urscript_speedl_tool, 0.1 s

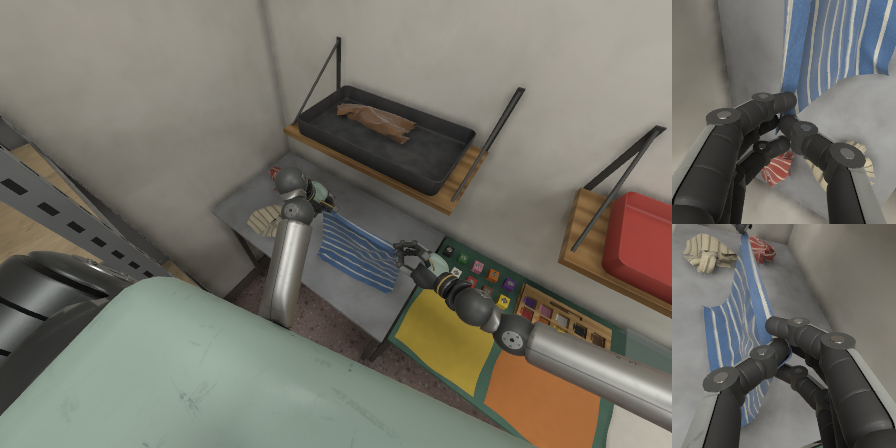R 186 610 344, -45 38 81, 72 -38 58, 0, tips 0 -5 145, 23 -6 143, 0 11 150, -23 -6 144. L -42 612 508, 27 87 41, -54 49 -68, 0, tips 0 5 145, 23 1 145, 0 -12 149, -23 0 145. Base. Head 23 54. Camera 829, 0 81 58, 100 0 0

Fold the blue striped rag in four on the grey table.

speedl(in_tool([-0.044, 0.040, 0.030, 0.01, 0.02, -0.07]), a=5) # right
rq_move(255) # right
set_thumb([0.000, 0.000, 0.000]) # right
set_index([0.000, 0.000, 0.000]) # right
set_middle([0.000, 0.000, 0.000]) # right
set_ring([0.000, 0.000, 0.000]) # right
speedl(in_tool([0.003, -0.016, 0.046, 0.00, -0.10, -0.04]), a=5) # left
rq_move(255) # left
set_thumb([0.000, 0.000, 0.000]) # left
set_index([0.000, 0.000, 0.000]) # left
set_middle([0.000, 0.000, 0.000]) # left
set_ring([0.000, 0.000, 0.000]) # left
set_base([0.000, 0.000, 0.00])
set_head([0.00, 0.00])
